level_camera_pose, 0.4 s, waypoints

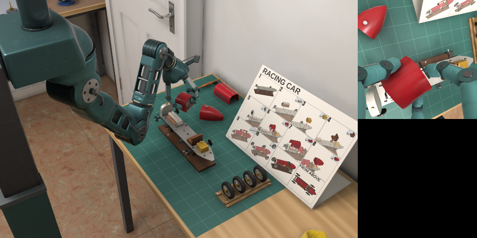R 23 834 1156, 41 89 -18, -19 -11 -98, 48, tips 0 -37 153, 18 10 148, -35 20 153. Base. Camera 997, -1 62 78, 100 2 0
R506708539541589482481489402048t500500500i500500500m500500500 B500500500

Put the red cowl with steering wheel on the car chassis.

R505718520525591468452483414033t500517495i495497497m521486493
